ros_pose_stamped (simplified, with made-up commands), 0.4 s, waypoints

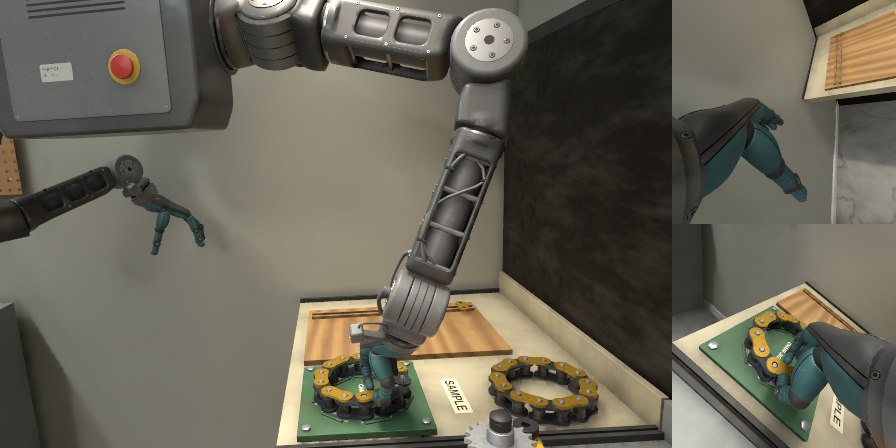R -38 -389 44, -2 7 -100, 93 37 1, 8, tips 18 31 107, 19 63 108, 6 45 63, -11 43 56. L 352 121 209, -1 -1 -100, -71 71 0, 96, tips 15 12 123, 21 -106 124, 4 -106 125, -13 -107 122. Base. Camera -713 -439 456, 97 14 -18, 14 -99 -5
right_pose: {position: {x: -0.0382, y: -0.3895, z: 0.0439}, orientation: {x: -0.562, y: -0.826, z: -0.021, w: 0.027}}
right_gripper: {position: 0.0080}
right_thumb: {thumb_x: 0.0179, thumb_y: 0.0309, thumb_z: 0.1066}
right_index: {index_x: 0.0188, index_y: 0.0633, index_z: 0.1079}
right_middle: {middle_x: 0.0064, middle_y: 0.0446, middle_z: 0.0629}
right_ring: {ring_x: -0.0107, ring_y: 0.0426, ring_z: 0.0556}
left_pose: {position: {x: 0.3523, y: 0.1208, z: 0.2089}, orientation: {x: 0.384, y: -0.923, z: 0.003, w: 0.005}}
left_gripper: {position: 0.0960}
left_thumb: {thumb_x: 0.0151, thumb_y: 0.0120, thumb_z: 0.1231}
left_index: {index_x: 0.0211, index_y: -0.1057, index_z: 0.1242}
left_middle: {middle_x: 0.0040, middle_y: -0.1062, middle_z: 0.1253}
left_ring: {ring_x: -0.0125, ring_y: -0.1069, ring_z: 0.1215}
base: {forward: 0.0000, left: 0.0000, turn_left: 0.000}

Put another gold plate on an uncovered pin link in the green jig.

right_pose: {position: {x: -0.0382, y: -0.3895, z: 0.0405}, orientation: {x: -0.562, y: -0.826, z: -0.021, w: 0.027}}
right_gripper: {position: 0.0000}
right_thumb: {thumb_x: 0.0179, thumb_y: 0.0329, thumb_z: 0.1056}
right_index: {index_x: 0.0188, index_y: 0.0613, index_z: 0.1069}
right_middle: {middle_x: 0.0065, middle_y: 0.0447, middle_z: 0.0630}
right_ring: {ring_x: -0.0107, ring_y: 0.0427, ring_z: 0.0555}
left_pose: {position: {x: 0.3523, y: 0.1210, z: 0.2090}, orientation: {x: 0.384, y: -0.923, z: 0.003, w: 0.005}}
left_thumb: {thumb_x: 0.0150, thumb_y: 0.0120, thumb_z: 0.1231}
left_index: {index_x: 0.0211, index_y: -0.1056, index_z: 0.1242}
left_ring: {ring_x: -0.0126, ring_y: -0.1069, ring_z: 0.1215}
base: {forward: 0.0000, left: -0.0001, turn_left: 0.000}
